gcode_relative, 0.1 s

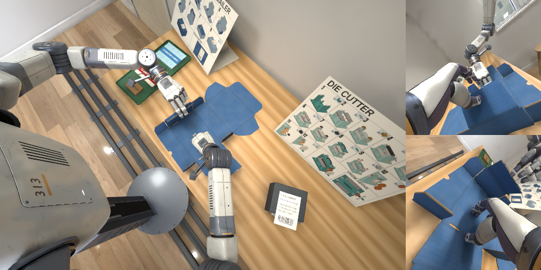R 431 -54 18, 14 2 -99, -2 100 2, 51, tips 15 14 124, 24 80 125, 6 80 126, -10 40 66, -21 39 60. L 440 89 142, -2 -56 -83, 3 83 -56, 40, tips 15 -20 124, 24 -75 125, 6 -75 125, -10 -40 66, -21 -39 60. Base. Camera 345 -238 798, 15 28 -95, 77 -64 -7

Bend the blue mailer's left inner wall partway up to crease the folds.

T1 G91 G1 X0.0 Y0.0 Z0.0 A0.0 B0.0 C0.0 S36.4
T2 G91 G1 X0.2 Y8.5 Z11.9 A2.5 B0.0 C0.0 S39.9
T2 M100 (thumb) -0.2 -4.4 0.2
